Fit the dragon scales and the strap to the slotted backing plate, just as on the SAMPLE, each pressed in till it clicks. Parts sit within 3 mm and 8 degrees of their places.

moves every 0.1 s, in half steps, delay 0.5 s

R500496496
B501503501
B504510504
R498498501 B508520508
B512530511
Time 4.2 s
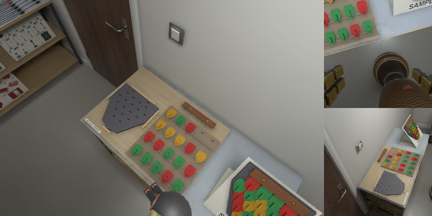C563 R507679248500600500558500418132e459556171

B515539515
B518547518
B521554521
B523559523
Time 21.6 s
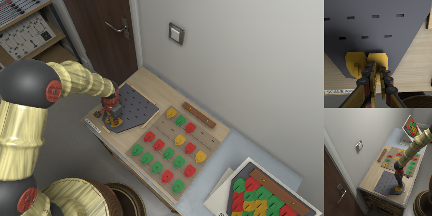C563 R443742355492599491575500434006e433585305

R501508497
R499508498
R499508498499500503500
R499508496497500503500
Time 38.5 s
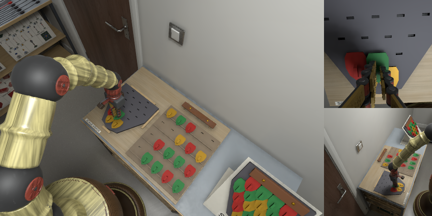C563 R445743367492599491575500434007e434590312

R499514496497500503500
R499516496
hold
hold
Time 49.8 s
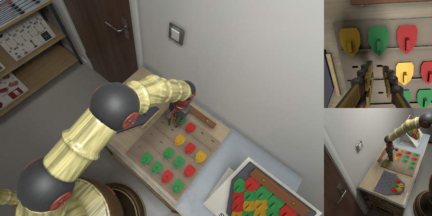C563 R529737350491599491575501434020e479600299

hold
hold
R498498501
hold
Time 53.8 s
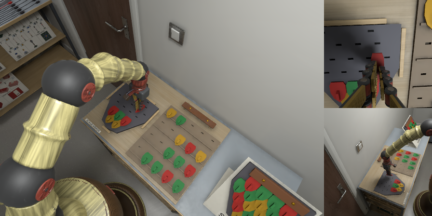C563 R470735375493599490575499434003e444592312

R450530516501500502500
R482528504
R499516498
hold
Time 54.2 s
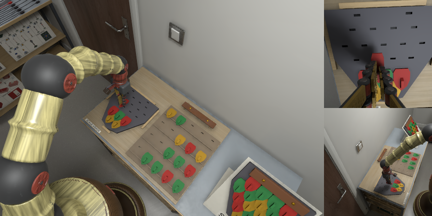C563 R445736384493599491575499434003e432593317

hold
hold
hold
R501500496
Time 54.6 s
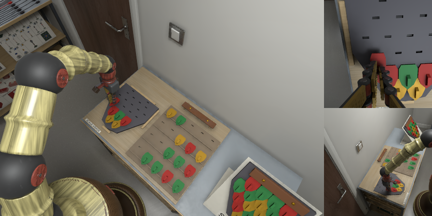C563 R438741387492599491575500433003e430597320

R501504496
R501508496
R499508498
R499508498498500501500
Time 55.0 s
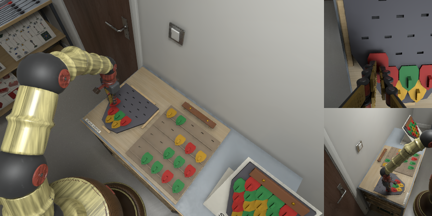C563 R438742387492599491575500434006e430597320

R501506497497500503500
R501508497
R501508496499500503500
R498512494497500503500
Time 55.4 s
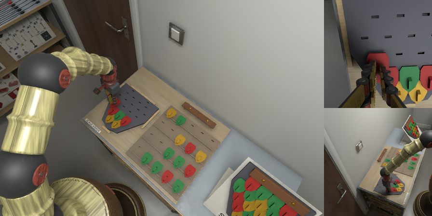C563 R438744386492599491575500433007e430598321

R498514494
R498514494
hold
hold
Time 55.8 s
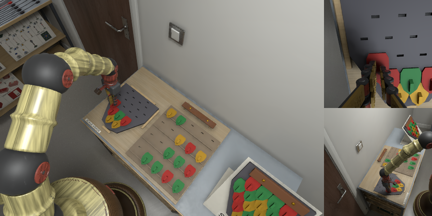C563 R438745387491599490575500434007e430599322

R499504496501500497513
R499496496503500495500
R499494496503500497500
hold
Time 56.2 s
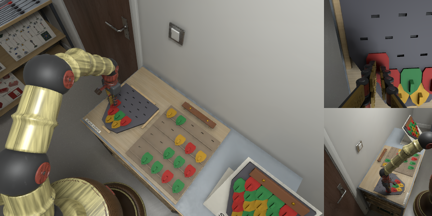C563 R438745387490599489575500433007e431600323

hold
hold
hold
hold
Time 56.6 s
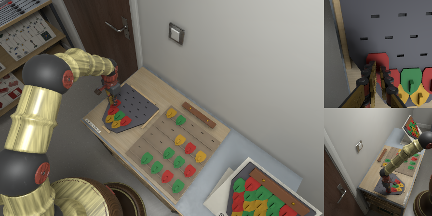C563 R438745387492599490575500433010e430599322

R501484497
R507470496
R535456491
R568456484
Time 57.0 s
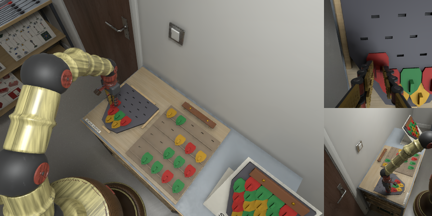C563 R438745386492599491575500433020e430599322

R598468479
R612484477
R617494477
R615496478499500498500
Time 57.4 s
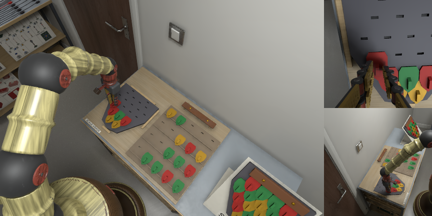C563 R442739386492599491575500433020e431596319

R615496478
R614496476
R616498475
R616498475
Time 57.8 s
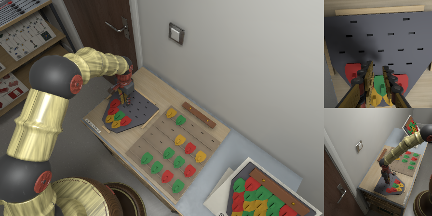C563 R463737382491599491575501433020e443595316

R616498475
R615498478
R608504478
R594512480
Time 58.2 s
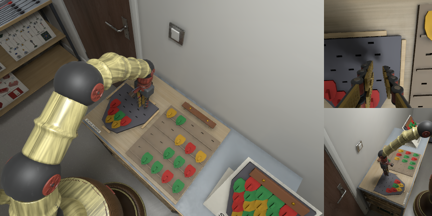C563 R487736377491599491575501433020e455597313

R561518487
R527522493
R505514496
hold
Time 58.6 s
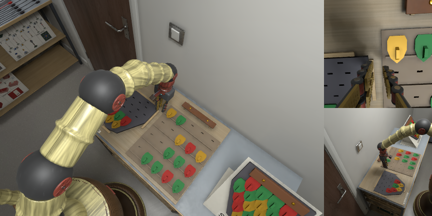C563 R511737372491599491575501433020e468603311

hold
hold
R499506498
R499516498
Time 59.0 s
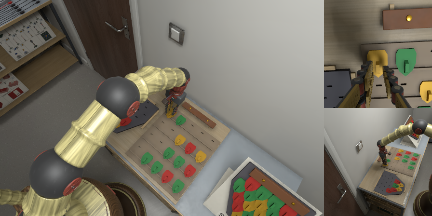C563 R519742371492599491575500433020e473608311

R499518498
R499512498500498500480
R499506498
R499504496
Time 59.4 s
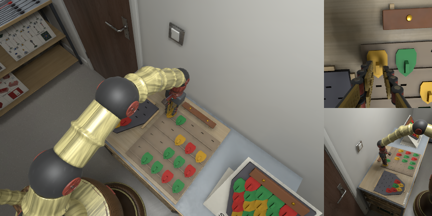C563 R519742371492599491575500433020e473608312

hold
hold
hold
hold
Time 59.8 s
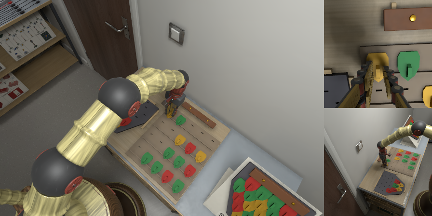C563 R519746371492599491575500434020e473610313

hold
hold
R501484497
R497470497
